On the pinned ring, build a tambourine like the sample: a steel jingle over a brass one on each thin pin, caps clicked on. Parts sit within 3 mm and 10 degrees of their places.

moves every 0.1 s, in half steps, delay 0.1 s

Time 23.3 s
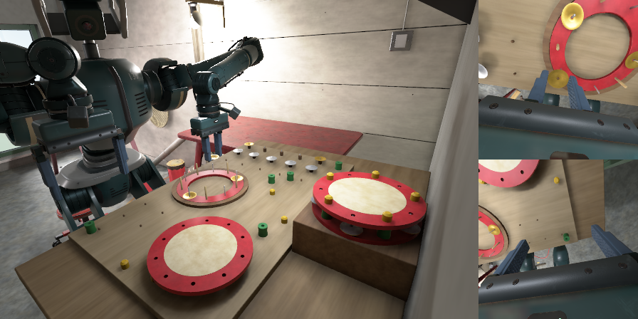C523 R430555358500600500436500423110e360501330 L476576433501600500437500423035e509503498

hold
hold
hold
L500512498
L500526498
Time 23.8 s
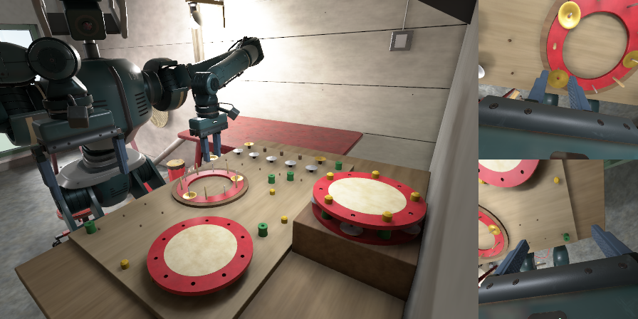C523 R430555358500600500436500423110e360501330 L476577432500600500437500423035e509504497

L500526498
L500520500
L500526500
L500532500
L500530500
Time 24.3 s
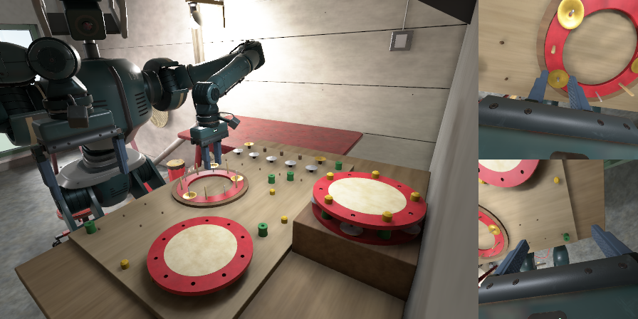C523 R430555358500600500436500423110e360501330 L476584432500600500437500423035e510508495

L500520500
L500510500
L502504500
hold
hold
L500500500500500500510
L500500500500500500509
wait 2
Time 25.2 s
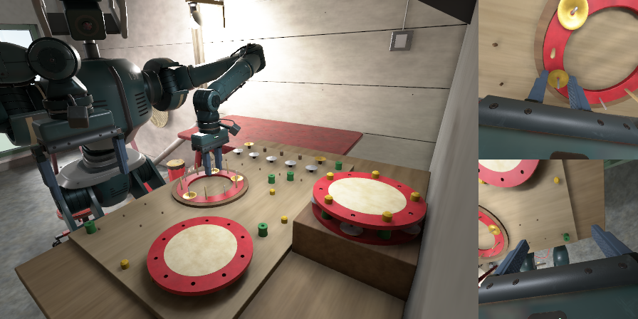C523 R430555358500600500436500423110e360501330 L476587432500600500437500423035e511509495

hold
hold
hold
hold
L500492500
L500476500e497482508
